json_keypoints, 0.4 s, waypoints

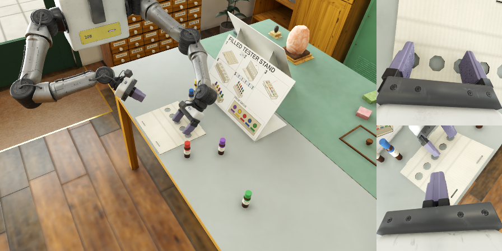R 563 2 134, 63 61 -49, 70 -72 0, 0. L 701 118 27, 1 -70 -71, -100 -1 -1, 80. Base. Camera 1516 -334 986, -60 36 -72, 50 86 1
{"right": {"points": [487.7, -71.6, 192.6, 555.8, 8.7, 134.2, 569.8, -5.6, 134.1]}, "left": {"points": [699.5, 202.2, 112.4, 651.3, 117.3, 26.7, 751.0, 118.5, 27.4]}, "base": [0.0, 0.0, 0.000]}

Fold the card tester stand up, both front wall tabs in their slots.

{"right": {"points": [487.9, -71.3, 192.7, 556.0, 9.0, 134.3, 570.0, -5.4, 134.3]}, "left": {"points": [680.5, 205.1, 177.5, 642.2, 115.4, 91.6, 741.1, 127.7, 92.4]}, "base": [0.0, 0.2, 0.000]}
